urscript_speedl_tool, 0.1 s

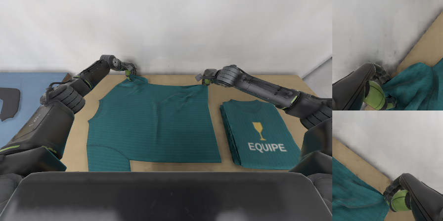R 220 457 470, 1 98 18, 0 -18 98, 0, tips 15 50 120, 19 59 126, 3 57 126, -12 51 122, -28 53 109. L -237 527 623, 2 100 9, -34 9 -94, 46, tips 15 -16 124, 21 -77 125, 4 -77 125, -13 -77 121, -27 -79 110. Base. Head 0 57. Camera 548, 0 84 54, 100 0 0

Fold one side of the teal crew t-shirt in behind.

speedl(in_tool([0.001, 0.003, 0.003, 0.00, 0.00, 0.00]), a=5) # right
rq_move(255) # right
set_thumb([0.000, 0.000, 0.000]) # right
set_index([0.000, 0.000, 0.000]) # right
set_middle([0.000, 0.000, 0.000]) # right
set_ring([0.000, 0.000, 0.000]) # right
set_little([0.000, 0.000, 0.000]) # right
speedl(in_tool([-0.001, -0.003, 0.012, 0.00, 0.00, 0.00]), a=5) # left
rq_move(178) # left
set_thumb([0.010, -0.101, -0.020]) # left
set_index([0.000, 0.042, -0.010]) # left
set_middle([0.000, 0.020, -0.010]) # left
set_ring([0.000, 0.000, 0.000]) # left
set_little([0.000, 0.000, 0.000]) # left
set_base([0.000, 0.000, 0.00])
set_head([0.00, 0.00])
